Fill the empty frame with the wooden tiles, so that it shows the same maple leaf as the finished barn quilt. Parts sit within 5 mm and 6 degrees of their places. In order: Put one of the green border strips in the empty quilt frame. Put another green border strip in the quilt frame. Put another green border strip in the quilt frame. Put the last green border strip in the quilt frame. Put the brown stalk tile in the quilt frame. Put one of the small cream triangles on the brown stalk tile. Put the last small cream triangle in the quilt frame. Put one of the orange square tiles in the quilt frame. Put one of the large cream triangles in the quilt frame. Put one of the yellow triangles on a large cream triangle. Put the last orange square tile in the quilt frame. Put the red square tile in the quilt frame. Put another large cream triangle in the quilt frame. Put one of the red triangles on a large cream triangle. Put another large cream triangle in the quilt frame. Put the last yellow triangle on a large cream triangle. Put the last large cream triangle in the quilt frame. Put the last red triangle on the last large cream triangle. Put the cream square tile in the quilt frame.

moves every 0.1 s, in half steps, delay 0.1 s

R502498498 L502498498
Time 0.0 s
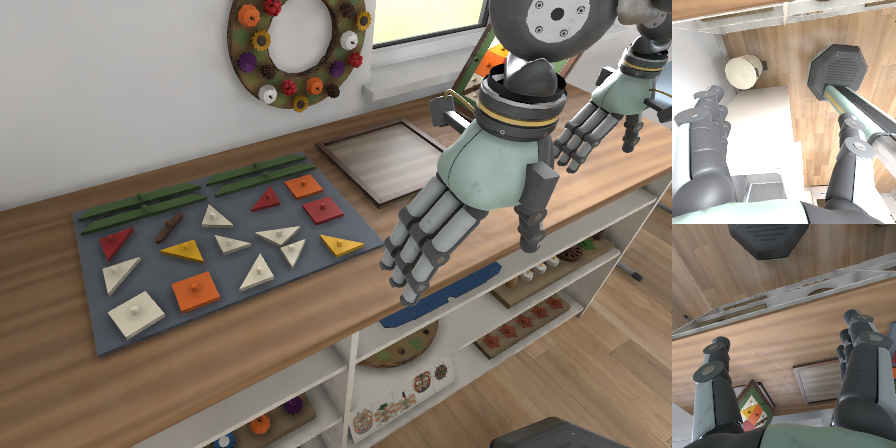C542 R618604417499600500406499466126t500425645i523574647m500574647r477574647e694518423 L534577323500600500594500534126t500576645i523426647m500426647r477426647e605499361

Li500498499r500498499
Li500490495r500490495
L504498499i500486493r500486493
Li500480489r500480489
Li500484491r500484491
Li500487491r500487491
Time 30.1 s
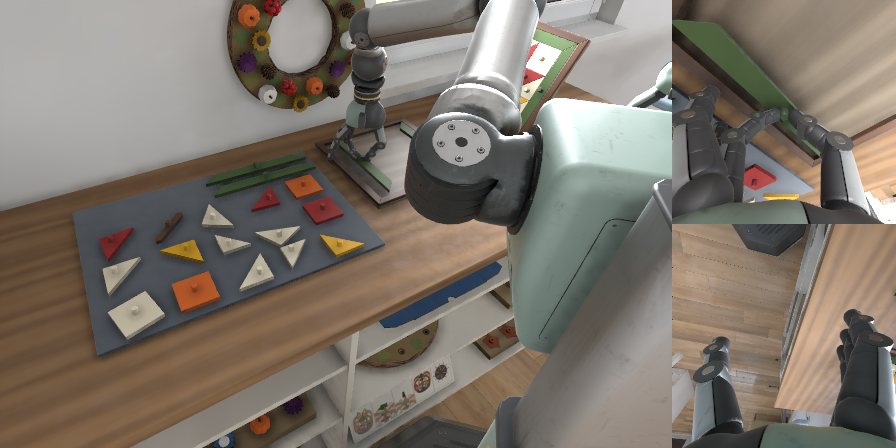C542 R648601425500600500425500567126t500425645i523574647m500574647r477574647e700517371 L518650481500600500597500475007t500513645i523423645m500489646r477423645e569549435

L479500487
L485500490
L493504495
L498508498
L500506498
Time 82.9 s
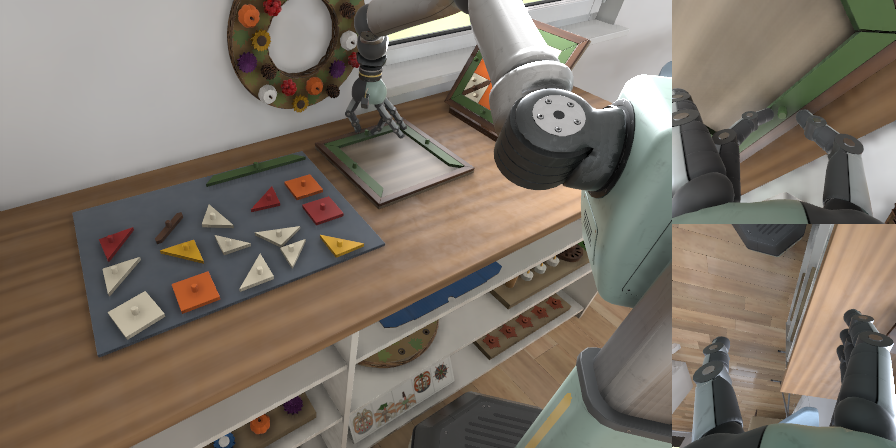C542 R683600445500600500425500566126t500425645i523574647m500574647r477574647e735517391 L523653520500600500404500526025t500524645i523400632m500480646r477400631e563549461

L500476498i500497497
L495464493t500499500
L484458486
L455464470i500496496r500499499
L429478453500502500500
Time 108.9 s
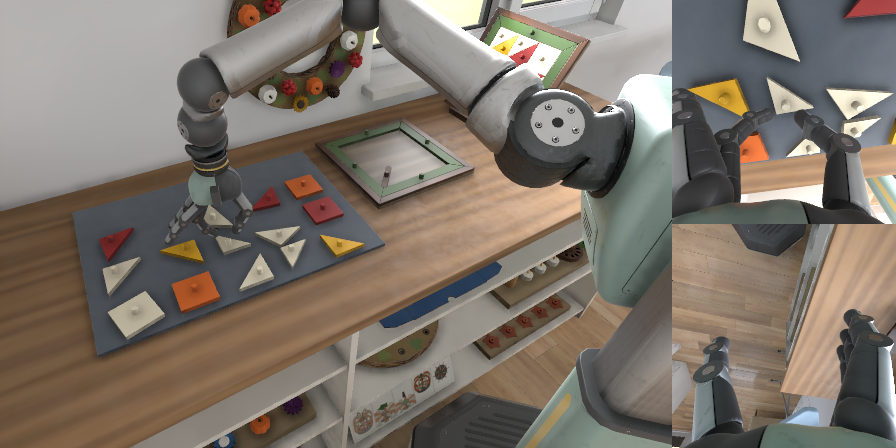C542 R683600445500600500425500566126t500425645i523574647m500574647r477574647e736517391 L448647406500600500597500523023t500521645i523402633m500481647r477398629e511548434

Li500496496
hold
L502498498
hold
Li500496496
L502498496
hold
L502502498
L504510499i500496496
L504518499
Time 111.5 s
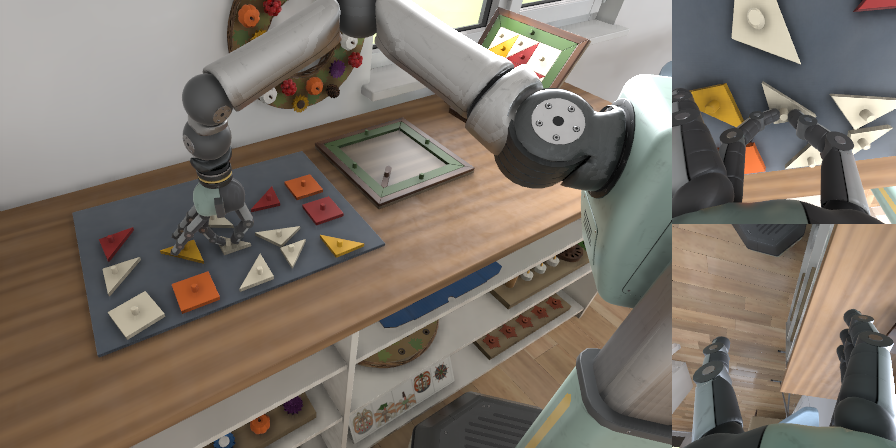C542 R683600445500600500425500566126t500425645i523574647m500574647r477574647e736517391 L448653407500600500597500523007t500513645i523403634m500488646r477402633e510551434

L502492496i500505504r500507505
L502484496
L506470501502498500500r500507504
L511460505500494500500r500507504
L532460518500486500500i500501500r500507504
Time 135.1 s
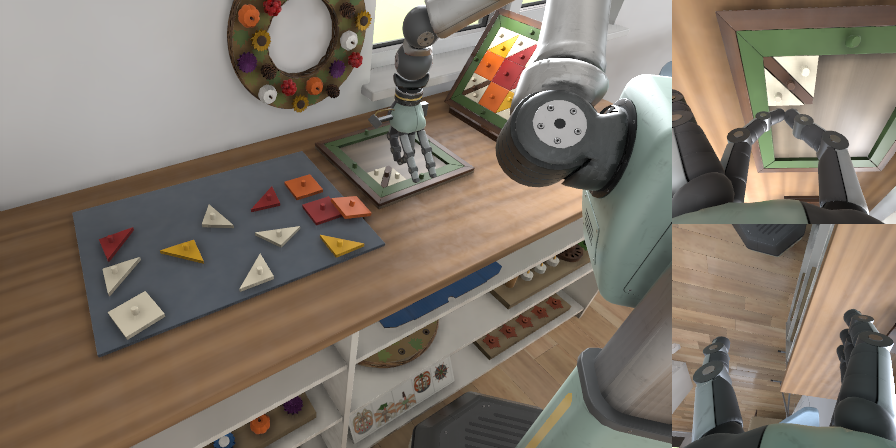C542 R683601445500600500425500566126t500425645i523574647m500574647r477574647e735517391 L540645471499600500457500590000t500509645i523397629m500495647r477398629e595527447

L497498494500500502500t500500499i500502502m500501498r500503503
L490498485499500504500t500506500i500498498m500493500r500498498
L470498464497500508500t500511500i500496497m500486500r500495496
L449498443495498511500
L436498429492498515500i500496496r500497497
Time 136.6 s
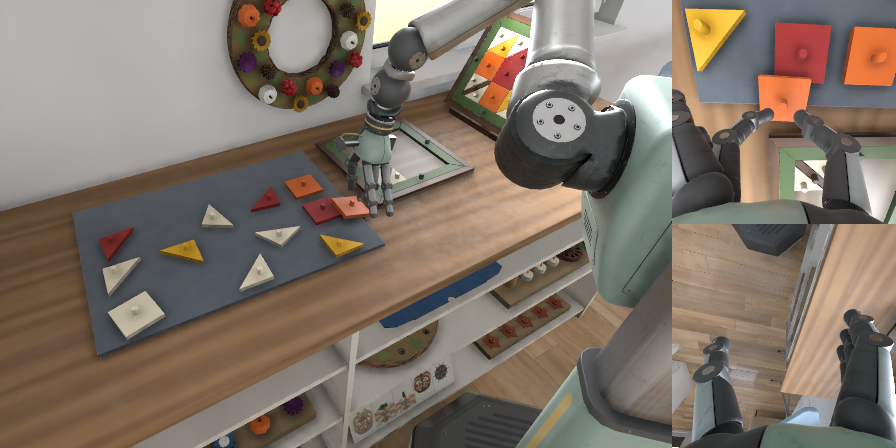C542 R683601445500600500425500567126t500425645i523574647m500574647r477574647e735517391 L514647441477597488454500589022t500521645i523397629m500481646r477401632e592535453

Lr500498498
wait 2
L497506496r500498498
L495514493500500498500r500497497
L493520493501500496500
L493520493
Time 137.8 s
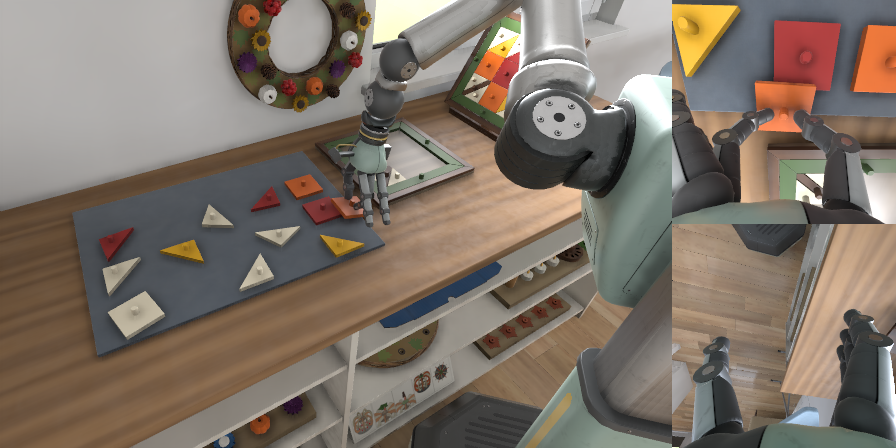C542 R683600445500600500425500566126t500425645i523574647m500574647r477574647e735517391 L512653440479597488454501589021t500520645i523397629m500481646r477400631e588539456

Lt500495500m500504500
Lt500495500m500504500
Lm500504500
Lt500498500m500505500
Lt500498499i500501501m500504498
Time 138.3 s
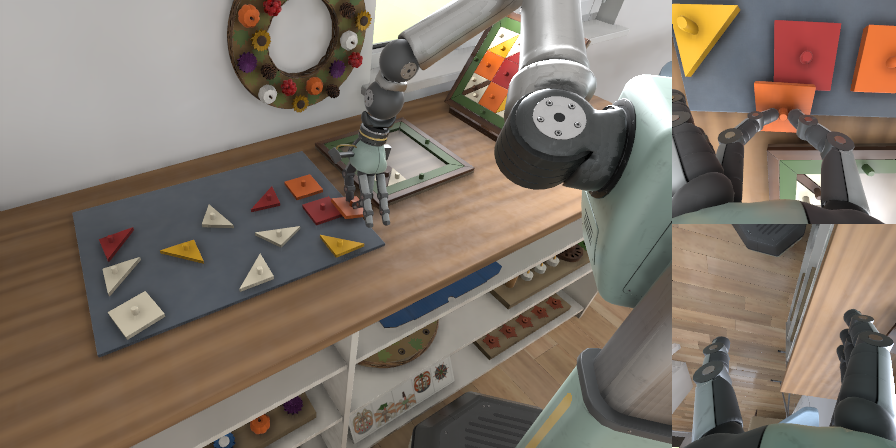C542 R683600444500600500425500566126t500425645i523574647m500574647r477574647e735517391 L512653440479597488454501589009t500514645i523397629m500486647r477400632e587539456

Lt500495497i500505504m500509496r500500499
Lt500492496i500506505m500512494r500504503
Li500506505r500506505
Lt500492497i500506505m500512495r500506504
Li500506505r500504503
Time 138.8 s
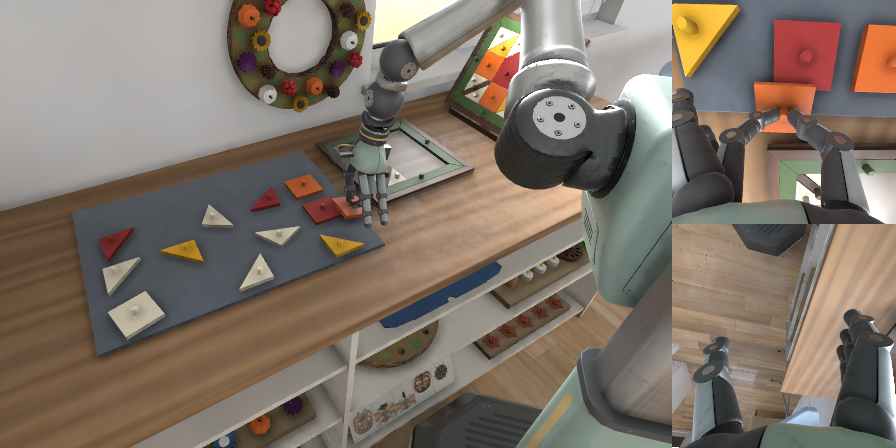C542 R683600445500600500425500566126t500425645i523574647m500574647r477574647e735517391 L512653440479597488454501589007t500513644i523403634m500488646r477407637e587539456

Li500507505
Li500507504r500505503
L500490498i500506504r500502501
L500478498i500506504
L506464503i500507504r500502501
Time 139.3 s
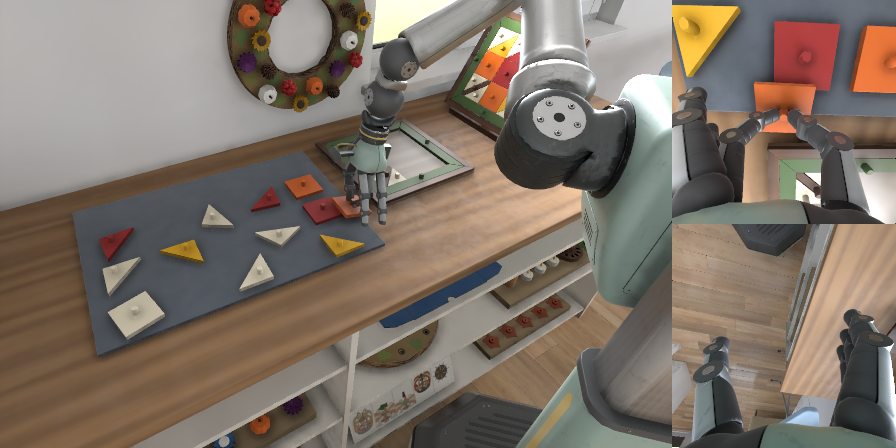C542 R683601445500600500425500566126t500425645i523574647m500574647r477574647e735517391 L512652440479597488454501589007t500513644i523412640m500488646r477412641e588539456

L515458512500500498500i500504502r500504502e519466476
L534464535503498494500
L553476557505498491500i500502501r500504502
L570488571506498487500i500503501r500504502
L577496578508498487500
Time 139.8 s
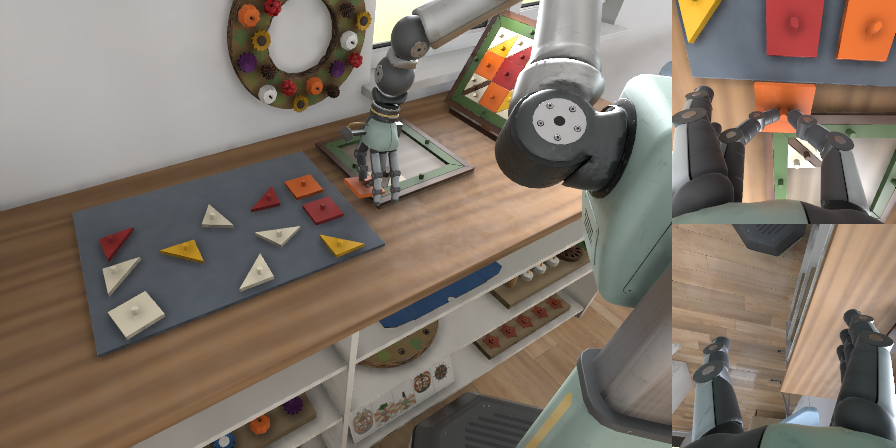C542 R683600444500600500425500566126t500425645i523574647m500574647r477574647e735517391 L521644450484598491453501589007t500513644i523418643m500488646r477416642e594531450

L579500580508496487500r500504502
L577500580508496485500i500503501e510488487
L573504576508498487500e501490492
L566508567507498489500
L552510553507498491500r500502501
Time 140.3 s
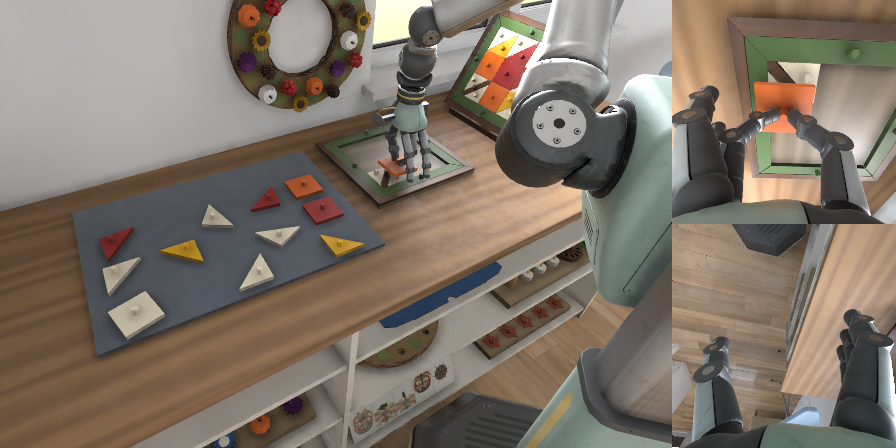C542 R683600444500600500425500566126t500425645i523574647m500574647r477574647e735517391 L541645472495600497451501587007t500513644i523422645m500488646r477420644e599528446

L538512537505498493500
L522510521
L509506507502500496500
L502502500
hold
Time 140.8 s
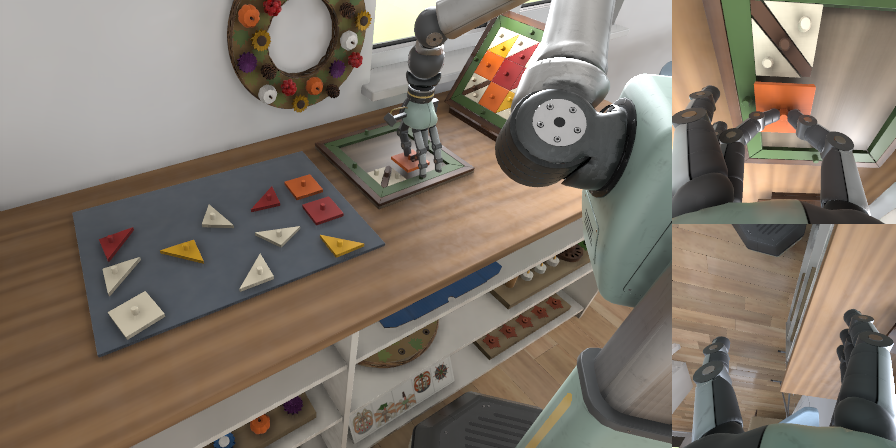C542 R683601445500600500425500566126t500425645i523574647m500574647r477574647e736517391 L548647480500600500450500587007t500513644i523422645m500488646r477422645e599530447

hold
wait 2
L500506498
L500514498
L500518498
L500518498
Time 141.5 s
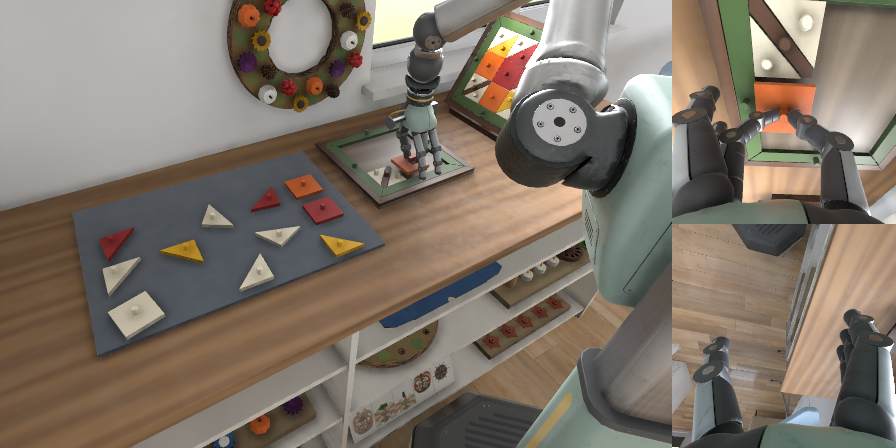C542 R683600444500600500425500566126t500425645i523574647m500574647r477574647e736517391 L548650480500600500450500587007t500513644i523422645m500488646r477422645e598531448

L500514498
L499510496t500494498m500509497
L499508494t500498499m500503499
L499504494t500501500m500499500
L499502496
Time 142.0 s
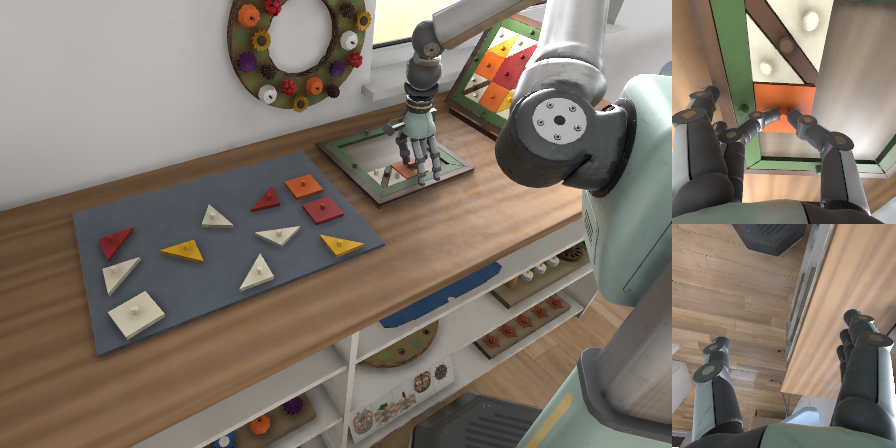C542 R683601444500600500425500566126t500425645i523574647m500574647r477574647e736517391 L548653479500600500450500587008t500513644i523422645m500487646r477422645e598533450

L499502496t500501500m500499500
Lt500501500
Lt500504500m500497500
L500498498t500507500i500492496m500495500r500492496
L500494498t500508500i500486492r500486492
Li500486492r500486492
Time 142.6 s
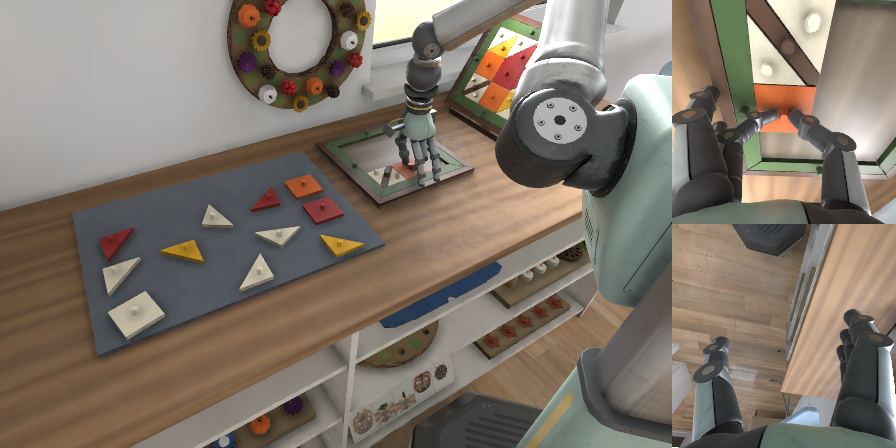C542 R683601444500600500425500566126t500425645i523574647m500574647r477574647e736517391 L548654479500600500450500587014t500516644i523422645m500484646r477421645e598533450

Lt500502500i500487492r500487491
Li500490493r500488491
Li500491494r500490492
Li500493494
L500500498i500495496
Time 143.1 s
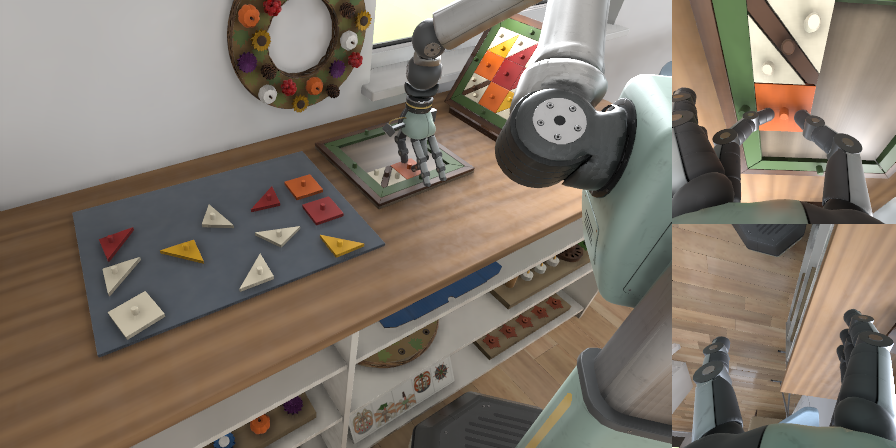C542 R683601444500600500425500566126t500425645i523574647m500574647r477574647e736517391 L548653479500600500450500587022t500521644i523403633m500481646r477401632e598533449

L500504498i500498498m500501500r500498498
Lt500496500m500505500r500499499
L500500500
hold
Lt500496500m500505500
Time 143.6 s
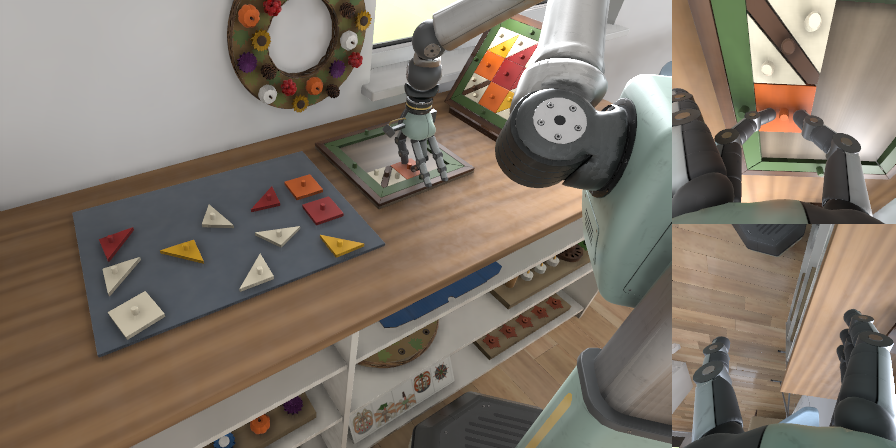C542 R683600444500600500425500566126t500425645i523574647m500574647r477574647e736517391 L548654479500600500450500587017t500519644i523400632m500484646r477398629e598534450

Lm500505500
Lt500496500
Lt500496501m500499500
Lm500499500
Lt500499500m500504499
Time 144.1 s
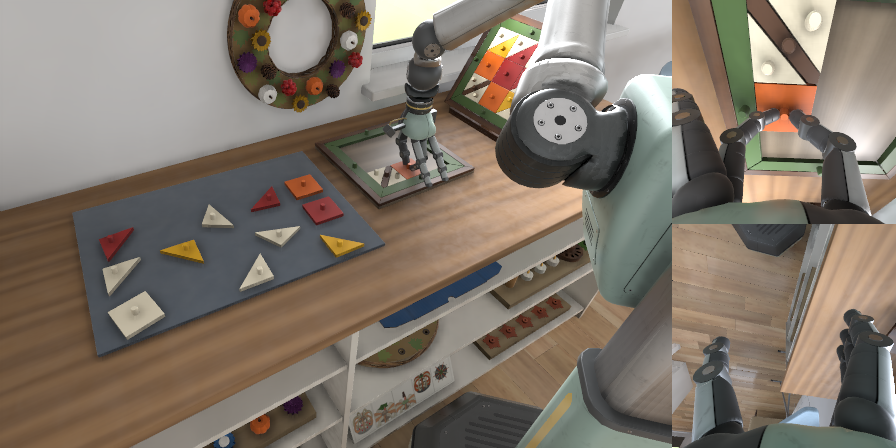C542 R683600444500600500425500566126t500425645i523574647m500574647r477574647e736517391 L548654479500600500450500587010t500515645i523400632m500487647r477398629e598534450

Lt500498498i500499499m500511496r500503503
Lt500495497i500503502m500516494r500506505
Lt500494497i500506505
L498498498t500493497i500507505r500506505
Lt500495498i500503502m500510496
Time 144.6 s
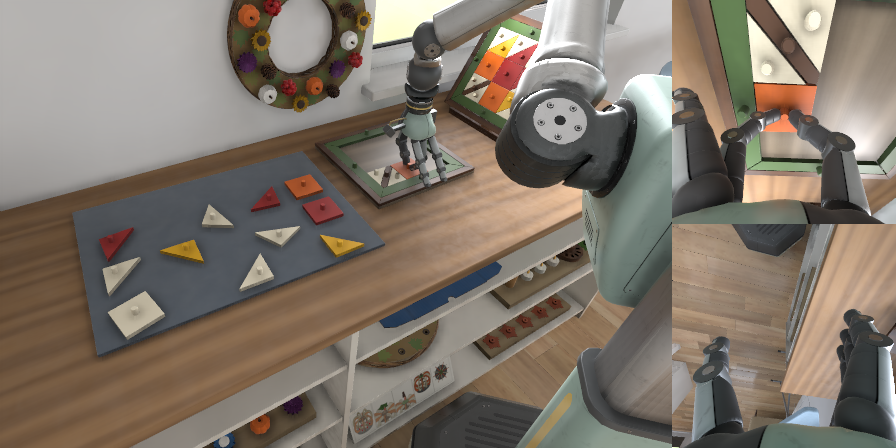C542 R683601444500600500425500566126t500425645i523574647m500574647r477574647e736517391 L548654479500600500450500587007t500514644i523405636m500489646r477402633e598534450

L499498496t500498499i500498499m500503499r500499500
Lt500501500i500497498m500499500r500497498
hold
L499500496500502500500t500501500i500498499m500499500
Lt500501500m500499500
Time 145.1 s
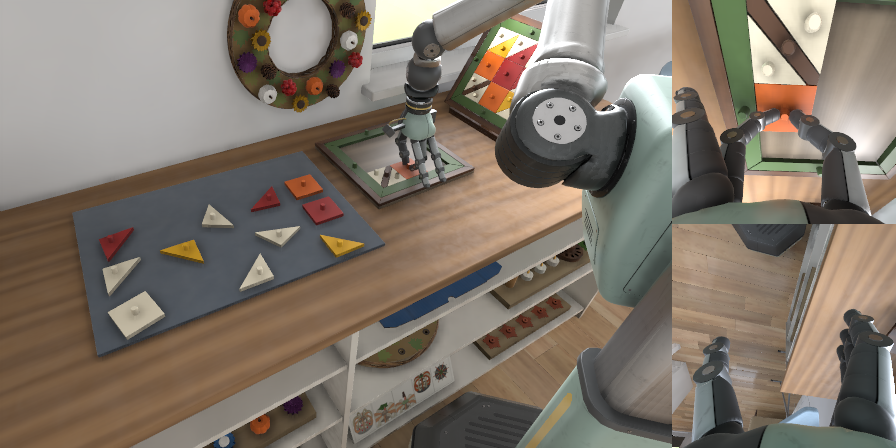C542 R683600444500600500425500566126t500425645i523574647m500574647r477574647e736517391 L548654479500600500450500587010t500516644i523405636m500488647r477402634e598533450

Lt500503500m500497500
L500498498t500506500i500496497m500492500r500498499
L500494498t500508500i500494495m500491500r500497498
Li500495496m500494500r500497497
Lt500502500i500496496m500498500
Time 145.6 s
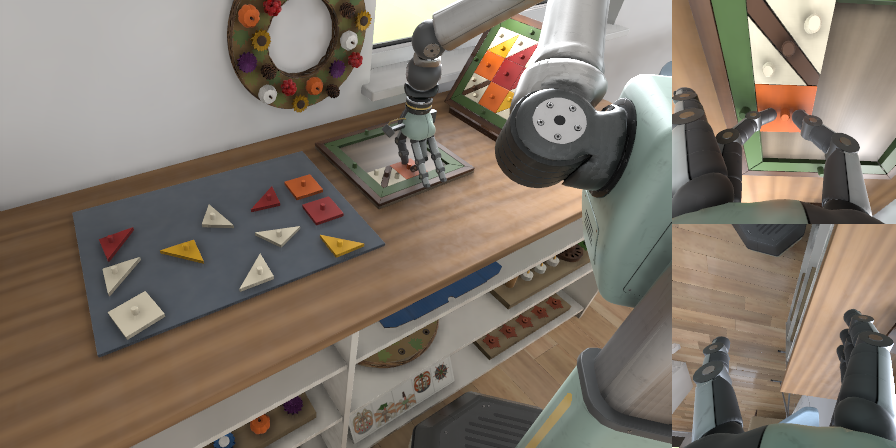C542 R683601445500600500425500566126t500425645i523574647m500574647r477574647e736517391 L548653479500600500451500587020t500520644i523403634m500482646r477400632e598533450

Lt500499500i500496496m500501500r500498498
hold
L500496498r500499499
L500488498
L498478498
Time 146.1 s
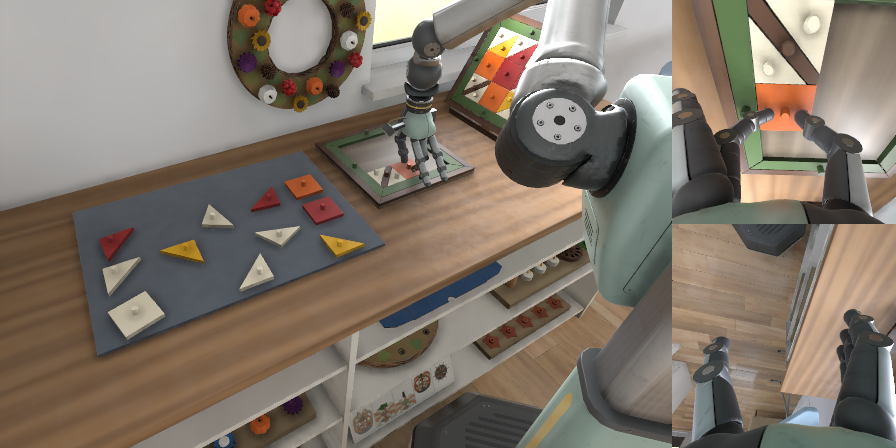C542 R683601445500600500425500566126t500425645i523574647m500574647r477574647e736517391 L548653479500600500451500587023t500521644i523402633m500481646r477398629e599533449

L493466493
L482460484
L458466464e479476489
L435478443500498500500e462482499
L412488428e448488510
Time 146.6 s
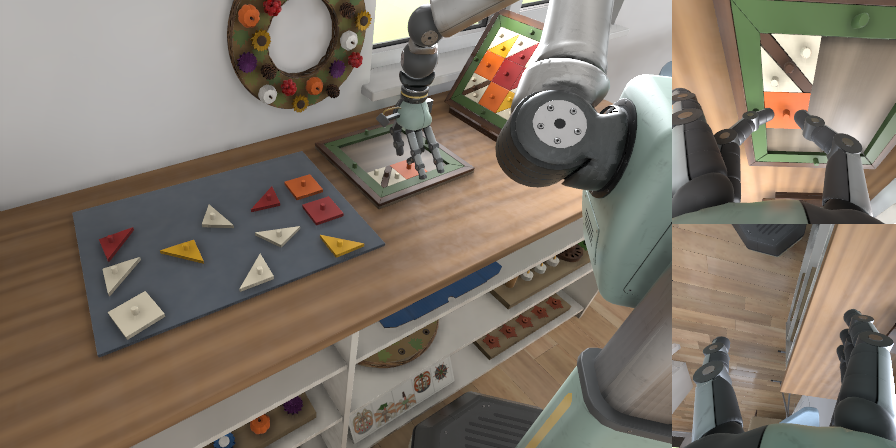C542 R683601444500600500425500566126t500425645i523574647m500574647r477574647e736517391 L542644473500600500451500587023t500521644i523402633m500481646r477398629e597528446

L405496421e435496516
L403500419500498502500e427500517
L402500417e420502514
L402498417
L402498417
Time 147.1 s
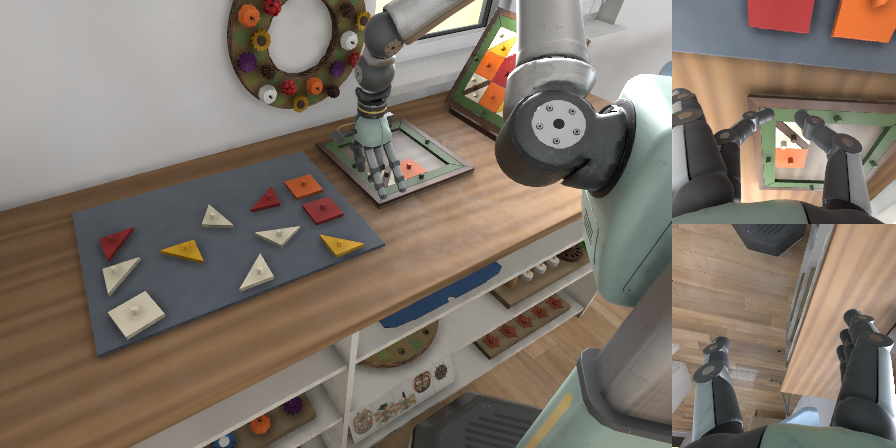C542 R683601445500600500425500566126t500425645i523574647m500574647r477574647e736517391 L517644452500600500450500586023t500521644i523402633m500481646r477398629e579526449

L402498417500498500500
L404500417
L404500417500498502500e399510485
L403500419e400510477
L411504422500498502500
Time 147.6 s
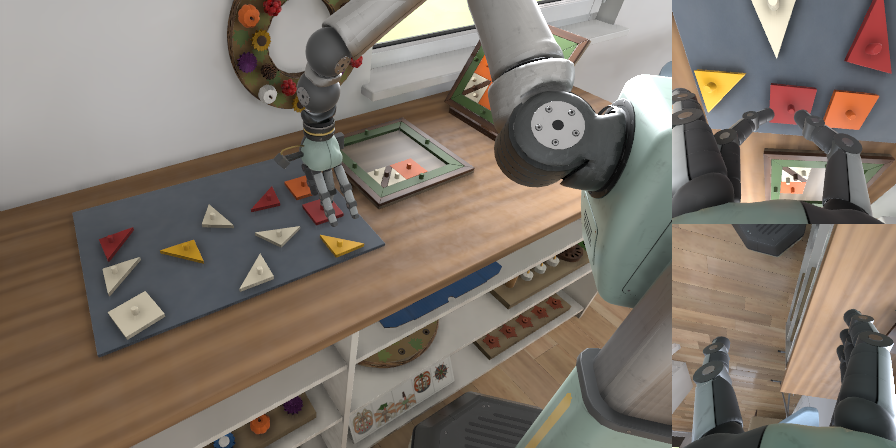C542 R683600445500600500425500566126t500425645i523574647m500574647r477574647e736517391 L491644430500600500449500586023t500521644i523402633m500481646r477398629e552528448

L422508430
L440510446
L458510462
L477506477
L489502489
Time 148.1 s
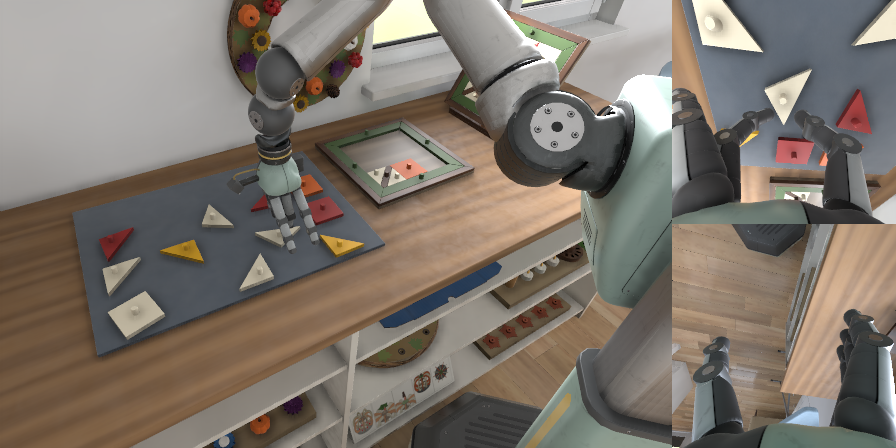C542 R683600444500600500425500566126t500425645i523574647m500574647r477574647e736517391 L474647415500600500448500585023t500521644i523402633m500481646r477398629e531533441

L497500496
hold
hold
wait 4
L504498499
hold
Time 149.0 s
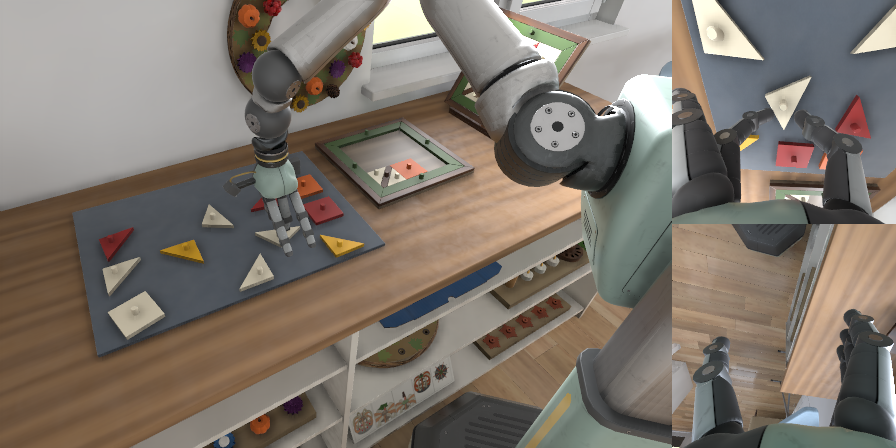C542 R683600445500600500425500566126t500425645i523574647m500574647r477574647e735517391 L473647414500600500448500585023t500521644i523402633m500481646r477398629e529534441

hold
hold
L502506496
L502514496
L502522496
L502524498502500500500
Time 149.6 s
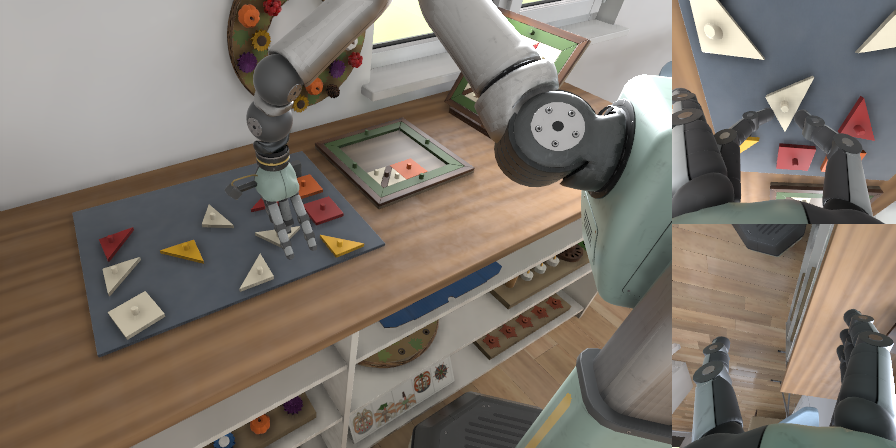C542 R683600445500600500425500566126t500425645i523574647m500574647r477574647e735517391 L473649414500600500448500585023t500521644i523402633m500481646r477398629e529535441

L502518498
L502510498m500501500
L502504498t500496500m500505500
hold
L500500498m500505500
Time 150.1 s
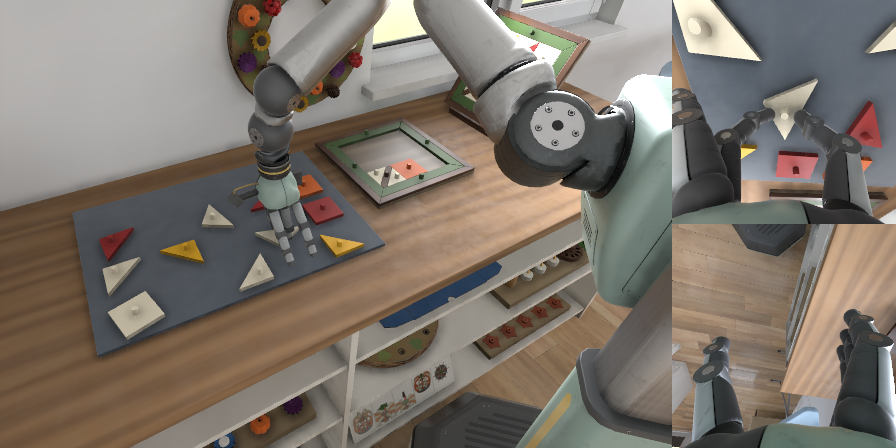C542 R683600445500600500425500566126t500425645i523574647m500574647r477574647e736517391 L473653414500600500448500585019t500520644i523402633m500483647r477398629e527537441

Lt500496500m500505500
Lm500505500
Lt500496500m500505500
Lt500496500m500505500
Lt500501500m500501499
Lt500498499i500497497m500506498r500502502
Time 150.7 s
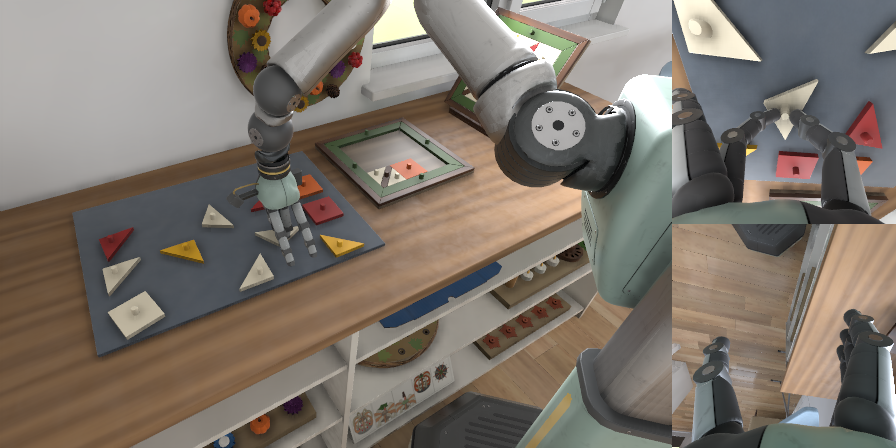C542 R683600444500600500425500566126t500425645i523574647m500574647r477574647e735517391 L473653414500600500448500585009t500515645i523402633m500489647r477398629e527537441

Lt500494497i500500499m500511495r500505504
Lt500492497i500503503m500513495r500506505
Li500505504r500506505
L502496496i500505503r500506505
L502488496i500505503r500506505
L502478498r500507505
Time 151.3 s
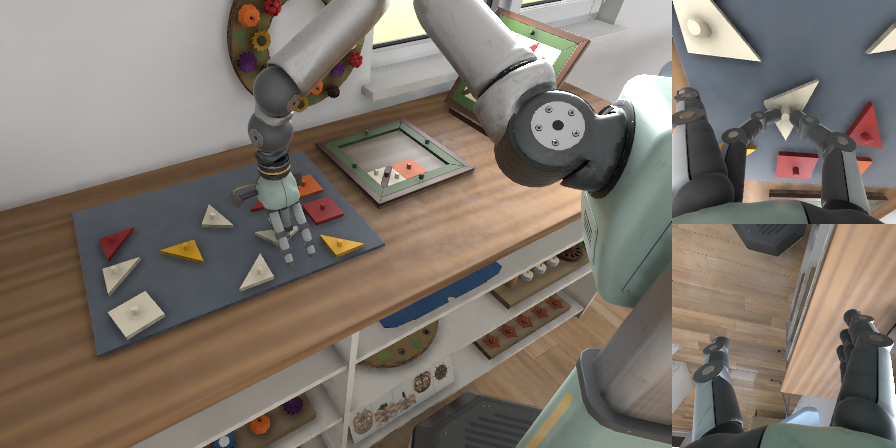C542 R683600445500600500425500566126t500425645i523574647m500574647r477574647e735517391 L473653414500600500448500585007t500515644i523407637m500490646r477404635e527537441

L508466503500498500500i500506504r500507504
L519458512500494500500i500507504r500506504
L543464530500486500500r500507504
L567476547500478500500r500507504e573466515
L587488561500472500500i500503501r500504502
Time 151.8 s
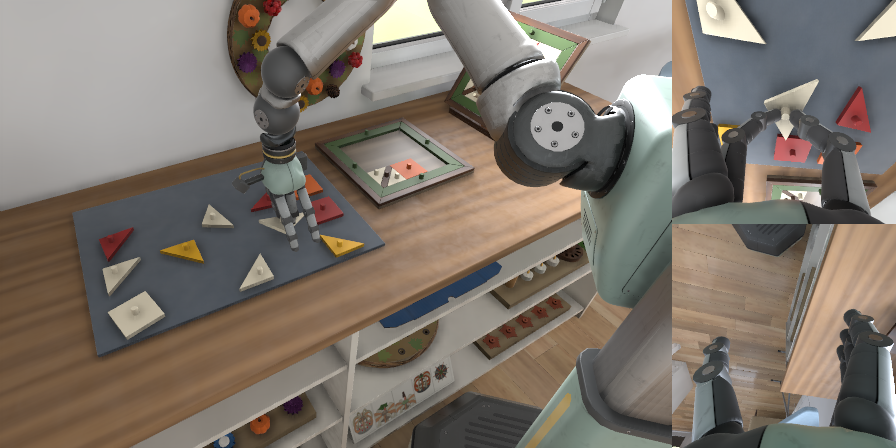C542 R683600444500600500425500567126t500425645i523574647m500574647r477574647e736517391 L478646417500600500444500583007t500515644i523416643m500490646r477413641e534532443

L596494569500470498500i500503501r500503502
L596498569500470498500i500503501r500503501
L596498569500470498500i500504501
L598498569500468498500r500501500
L598496571500468500500r500502501
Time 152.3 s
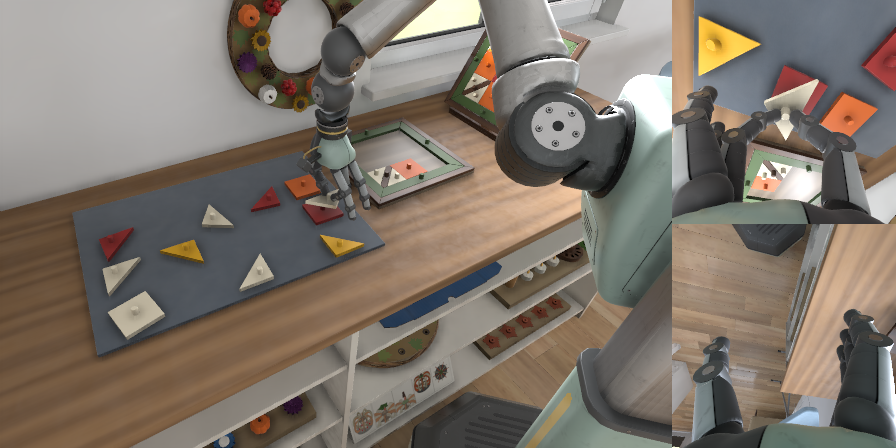C542 R683601445500600500425500566126t500425645i523574647m500574647r477574647e735517391 L502644436500600500423500564007t500515644i523421644m500490646r477420644e559525448

L598496571500468500500e594488492
L598498569500468498500e584488486
L596498569500468498500e577494483
L596498571500468498500e575498483
L598498571500468498500e569498482
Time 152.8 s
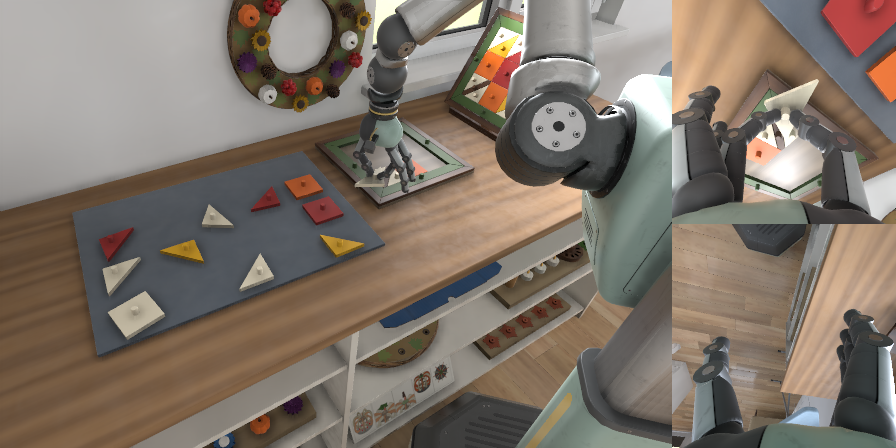C542 R683601445500600500425500566126t500425645i523574647m500574647r477574647e735517391 L525644454499600500409500542007t500515644i523423645m500490646r477422645e584523446

L596498569500470498500e559500481
L596498569500468498500e553502482
L594498568500468498500e544504485
L589502564500470498500e533506492
L580506556500474498500e523510497
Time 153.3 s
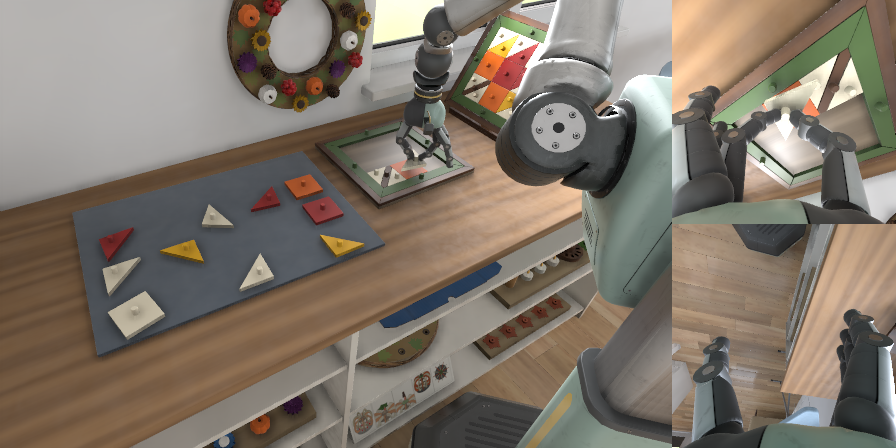C542 R683600444500600500425500566126t500425645i523574647m500574647r477574647e735517391 L553644476500600500401500511007t500515644i523423645m500490646r477422645e600523441

L561508544500480500500e514510502
L542510532500486500500e509510505
L524508517500492498500
L511504507502496498500
hold
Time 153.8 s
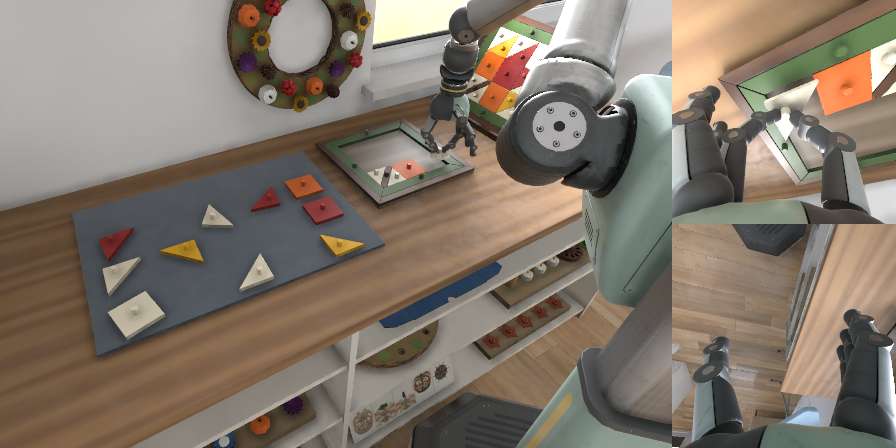C542 R683601445500600500425500566126t500425645i523574647m500574647r477574647e736517391 L568647487500600500400500494007t500515644i523423645m500490646r477422645e604525441

hold
hold
hold
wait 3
L496500498
hold
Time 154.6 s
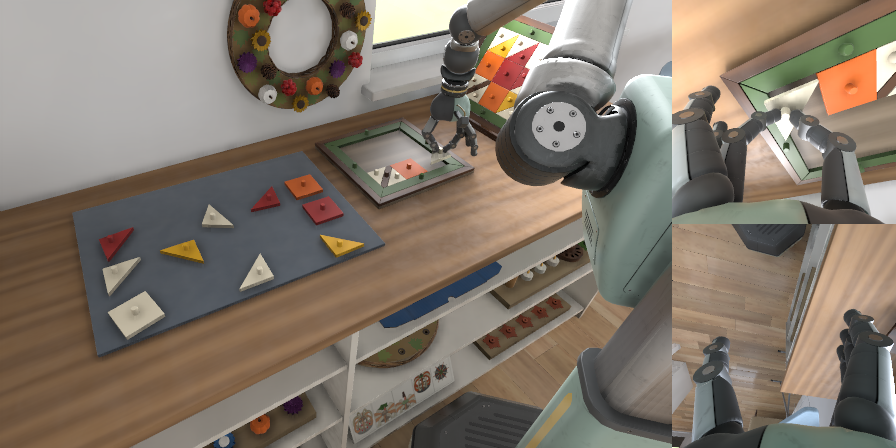C542 R683601444500600500425500567126t500425645i523574647m500574647r477574647e736517391 L568647488500600500400500493007t500515644i523423645m500490646r477422645e604525441

hold
hold
L498508498
L497518496
L498522498
L500518498
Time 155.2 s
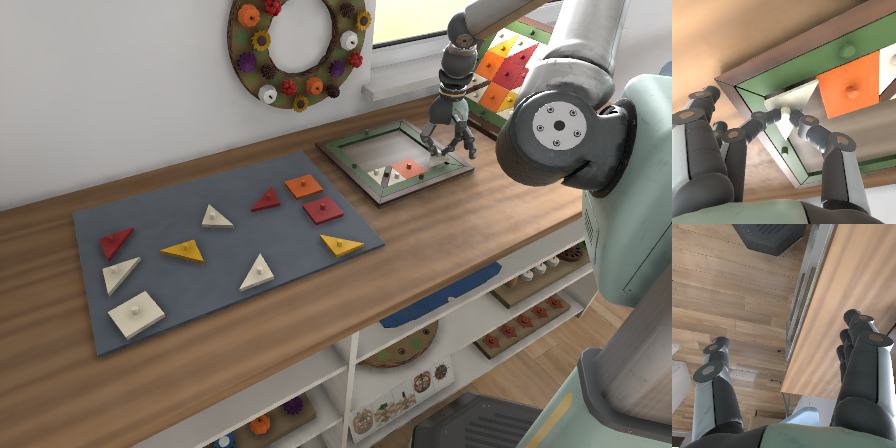C542 R683601444500600500425500566126t500425645i523574647m500574647r477574647e736517391 L568650487500600500400500493007t500515644i523423645m500490646r477422645e604527442

L500514498
L498512498t500494498m500508497
L500508498t500498499m500503499
L502504498t500501500m500499500
L500502498
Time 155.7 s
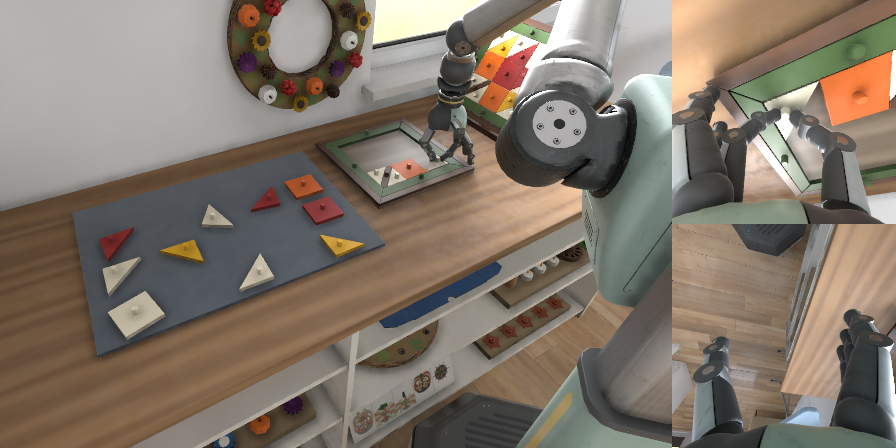C542 R683601444500600500425500566126t500425645i523574647m500574647r477574647e736517391 L568654487500600500400500493008t500515644i523423645m500489647r477422645e604529444

L500502498t500501500m500499500
Lt500502500
Lt500504500i500495498m500496500r500496498
L500498498t500507501i500490495m500491500r500489494
L500496498t500508501i500482490m500490500r500486492
L498496498t500507501m500494500r500485491
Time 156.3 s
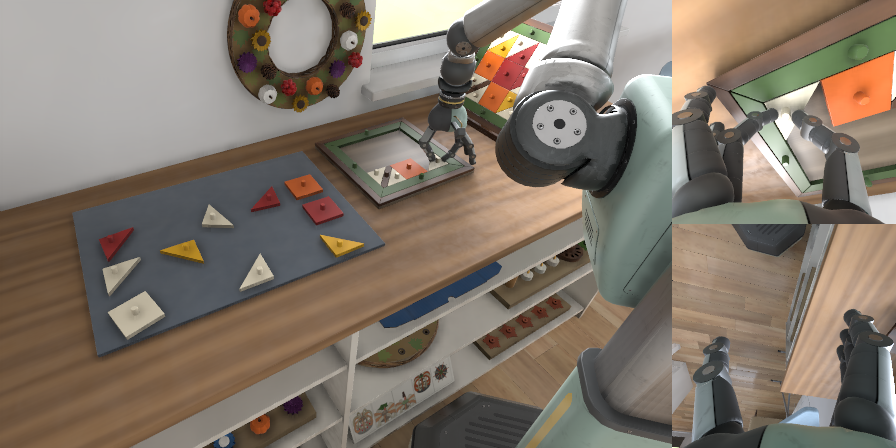C542 R683601445500600500425500566126t500425645i523574647m500574647r477574647e736517391 L568654487500600500400500493018t500519644i523417642m500484646r477416642e604529444

Lt500503500i500485490m500498500r500487491
Lt500499500i500490493m500501500r500489492
Lr500493494
L500496498t500497500i500496497r500495496
L500488498
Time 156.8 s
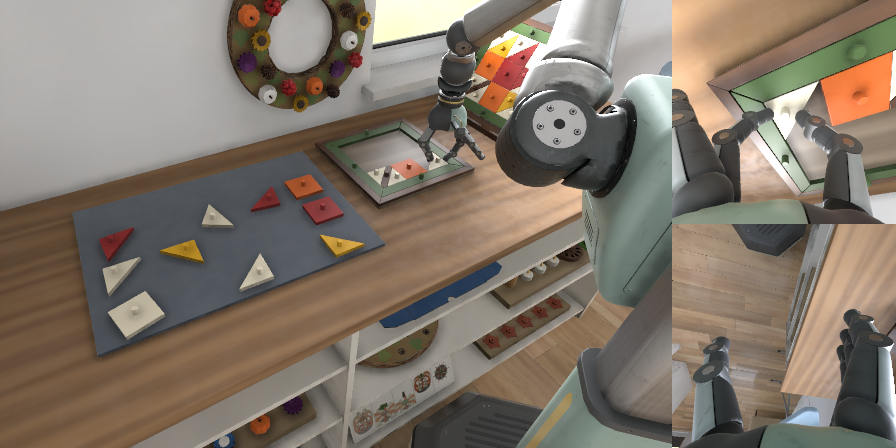C542 R683601444500600500425500566126t500425645i523574647m500574647r477574647e736517391 L568653487500600500400500493024t500522645i523398630m500481646r477400631e604529444

L499478496
L493466491
L484458480500498500500
L463466455500492500500
L442478430500486500500
